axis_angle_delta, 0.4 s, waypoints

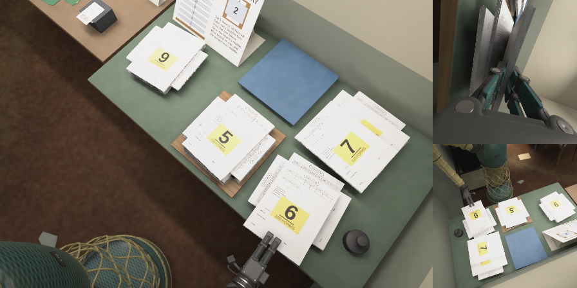R 681 -448 114, 97 9 -21, 21 2 98, 11. Base. Camera 568 -405 1160, 22 28 -93, 67 -74 -7

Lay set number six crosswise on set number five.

position: -0.6 -0.1 3.3; rotation: 0.07 -1.00 -0.03 4.1; gripper: 0.0
base: 0.0 0.0 0.0
